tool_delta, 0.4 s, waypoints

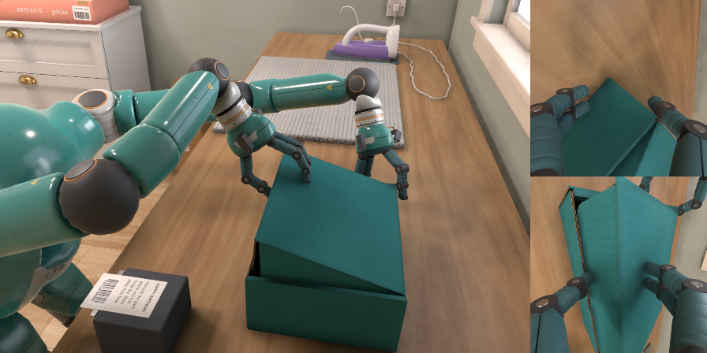R 37 462 728, 57 82 -9, 80 -58 -13, 63, tips 0 -41 146, 12 39 146, -12 40 147. L 249 544 808, 20 83 -51, 51 -54 -67, 76, tips 0 47 146, 12 -46 147, -12 -46 146. Base. Camera 1382, 0 53 85, 100 0 0

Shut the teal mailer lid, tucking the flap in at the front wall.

R499496498523500500496t500501499i500498500m500498499 L500500500500500500499t500499500i500500499m500500500 B500500500
